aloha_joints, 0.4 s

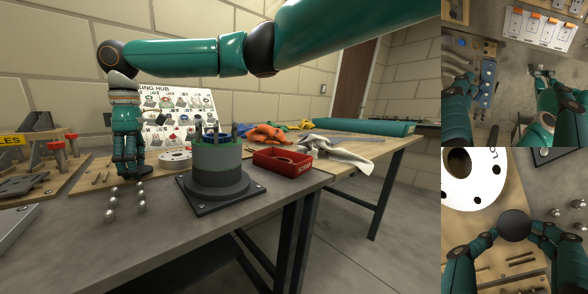R joints 99 46 -73 80 88 -87 -97, 566 -117 875, 0 0 -100, -88 47 0, 50, tips 0 -35 146, 12 35 147, -12 29 147. L joints 28 135 19 85 -44 114 -72, 339 403 1263, 0 0 -100, 0 -100 0, 126, tips 0 75 145, 12 -74 147, -12 -74 147. Torso joints 433. Base. Head -40 15. Camera 175 -60 1018, 74 -62 -26, -64 -77 0
[0.480, 2.358, 0.330, 1.480, -0.769, 1.984, -1.258, 1.00, 0.000, 0.075, 0.145, 0.012, -0.074, 0.147, -0.012, -0.074, 0.147, 1.722, 0.801, -1.273, 1.395, 1.542, -1.515, -1.687, 0.39, 0.000, -0.035, 0.146, 0.012, 0.035, 0.147, -0.012, 0.029, 0.147, 0.433, 0.000, 0.000, 0.000, -0.698, 0.262]

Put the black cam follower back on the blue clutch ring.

[0.483, 2.357, 0.329, 1.481, -0.769, 1.985, -1.256, 1.00, 0.000, 0.075, 0.145, 0.012, -0.074, 0.147, -0.012, -0.074, 0.147, 1.752, 0.828, -1.250, 1.423, 1.567, -1.557, -1.678, 0.26, 0.000, -0.019, 0.142, 0.012, 0.023, 0.145, -0.012, 0.018, 0.144, 0.433, 0.000, 0.000, 0.000, -0.697, 0.262]
